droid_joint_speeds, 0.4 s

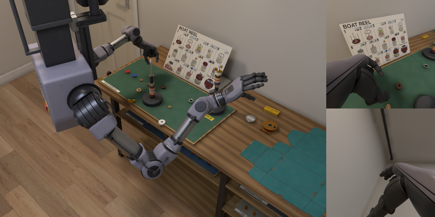R joints 26 14 111 138 30 -136, 684 -318 495, 92 -36 -18, 16 -9 98, 96, tips 15 -12 123, 26 105 124, 5 106 125, -16 106 122, -40 102 103. L joints 30 38 68 58 -72 7, 587 495 170, -3 -48 -87, -97 -19 14, 26, tips 15 -18 124, 23 -74 126, 5 -43 74, -11 -40 66, -27 -37 59. Torso joints 491. Base. Camera -134 -1170 1369, 32 68 -66, 90 -44 -1

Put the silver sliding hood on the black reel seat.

[0.00, 0.00, 0.00, 0.00, 0.00, 0.00, 0.00, 0.000, 0.000, 0.000, 0.000, 0.000, 0.000, 0.000, 0.000, 0.000, 0.000, 0.000, 0.000, 0.000, 0.000, 0.000, 0.24, -0.58, 0.23, -0.95, -0.48, 0.64, 0.73, 0.000, 0.000, 0.000, 0.000, 0.000, 0.000, 0.000, 0.000, 0.000, 0.000, 0.000, 0.000, 0.000, 0.000, 0.000, 0.000, 0.000, 0.000, 0.000]
